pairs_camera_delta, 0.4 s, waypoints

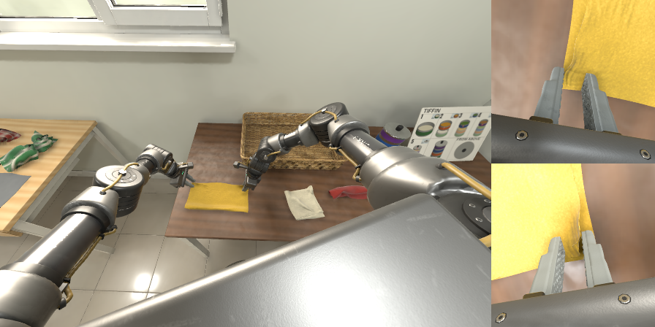R -5 119 859, -31 59 75, 8 -77 64, 20. L -275 100 872, 35 49 80, -6 86 -50, 21. Base. Camera 786, 0 -59 -81

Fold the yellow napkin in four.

R: position x=+3 y=-11 z=+3 rotation rx=+4.1 ry=+0.8 rz=+0.9 | L: position x=-1 y=-9 z=+3 rotation rx=+3.6 ry=-0.3 rz=-1.5 | base forward=+0 left=+0 turn_left=+0.0
